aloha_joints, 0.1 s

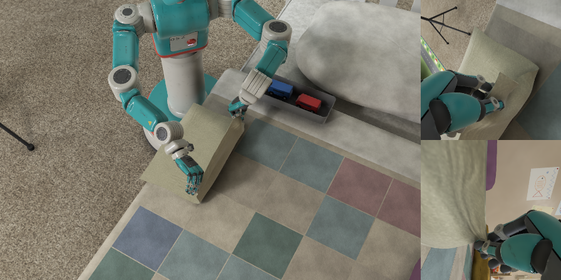R joints 105 21 -86 51 44 -25 8, 640 -96 95, 66 -21 -72, 65 64 41, 0, tips 10 34 81, 15 32 83, 2 32 84, -8 29 80, -18 30 72. L joints 114 28 -81 68 108 -94 -96, 459 89 91, 34 10 -93, 67 67 32, 0, tips 11 -36 81, 17 -44 83, 4 -40 82, -7 -28 36, -14 -28 33. Torso joints 11. Camera 1257 -160 1308, -52 10 -85, 26 97 -5
[1.986, 0.485, -1.407, 1.194, 1.893, -1.649, -1.676, 0.00, 0.011, -0.036, 0.081, 0.017, -0.044, 0.083, 0.004, -0.040, 0.082, -0.007, -0.028, 0.036, -0.014, -0.028, 0.033, 1.833, 0.361, -1.495, 0.896, 0.760, -0.440, 0.140, 0.00, 0.010, 0.034, 0.081, 0.015, 0.032, 0.083, 0.002, 0.032, 0.084, -0.008, 0.029, 0.080, -0.018, 0.030, 0.072, 0.011]

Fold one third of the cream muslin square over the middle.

[1.940, 0.525, -1.417, 1.358, 1.858, -1.573, -1.579, 0.01, 0.019, -0.071, 0.045, 0.012, -0.020, 0.072, 0.003, -0.022, 0.069, -0.007, -0.029, 0.036, -0.014, -0.027, 0.033, 1.802, 0.455, -1.505, 1.045, 0.712, -0.508, 0.170, 0.01, 0.019, 0.071, 0.045, 0.009, 0.007, 0.064, 0.006, 0.014, 0.072, -0.008, 0.028, 0.080, -0.018, 0.030, 0.072, 0.011]
